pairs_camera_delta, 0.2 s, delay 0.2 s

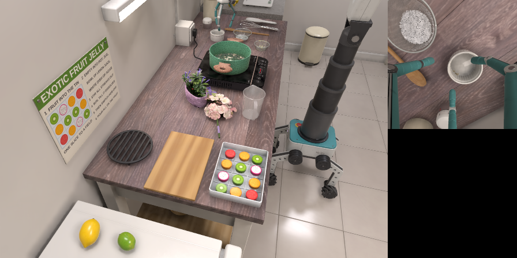R 179 -651 1725, 0 72 70, -100 6 -6, 88, tips 0 -49 200, 44 25 200, -44 25 200. Base. Camera 808, 0 -72 -69

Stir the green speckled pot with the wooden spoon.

position x=+95 y=-32 z=+31 rotation rx=+0.1 ry=+19.7 rz=+19.1 grip=-35 thumb thumb_x=+0 thumb_y=+19 thumb_z=+0 index index_x=-17 index_y=-9 index_z=+0 middle middle_x=+16 middle_y=-10 middle_z=+0 | base forward=+0 left=+0 turn_left=+0.0
